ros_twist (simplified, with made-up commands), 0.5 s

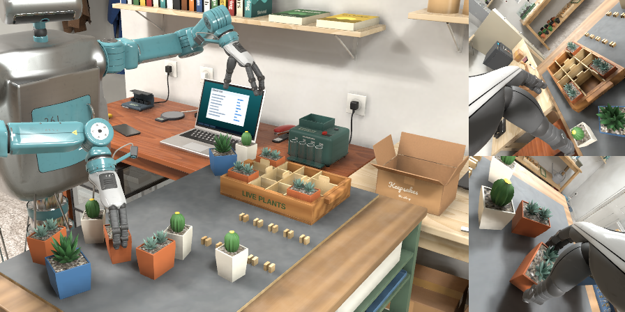R 563 -195 73, 0 0 -100, 85 -52 0, 84, tips 15 -3 124, 21 96 125, 4 96 125. L 468 400 264, 0 0 -100, -100 0 0, 96, tips 15 12 123, 21 -106 124, 4 -106 125. Base. Camera 1430 -915 695, -56 74 -37, 80 60 1

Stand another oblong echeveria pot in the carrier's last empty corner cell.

right_twist: {linear: {x: 0.000, y: 0.000, z: 0.000}, angular: {x: 0.00, y: 0.00, z: 0.00}}
right_gripper: {position: 0.064}
right_thumb: {thumb_x: 0.000, thumb_y: 0.022, thumb_z: 0.000}
right_index: {index_x: 0.000, index_y: -0.019, index_z: 0.000}
right_middle: {middle_x: 0.000, middle_y: -0.018, middle_z: 0.000}
left_twist: {linear: {x: 0.000, y: 0.000, z: 0.000}, angular: {x: 0.00, y: 0.00, z: 0.00}}
left_gripper: {position: 0.096}
left_thumb: {thumb_x: 0.000, thumb_y: 0.000, thumb_z: 0.000}
left_index: {index_x: 0.000, index_y: 0.000, index_z: 0.000}
left_middle: {middle_x: 0.000, middle_y: 0.000, middle_z: 0.000}
cmd_vel: {linear: {x: 0.000, y: 0.000}, angular: {z: 0.000}}
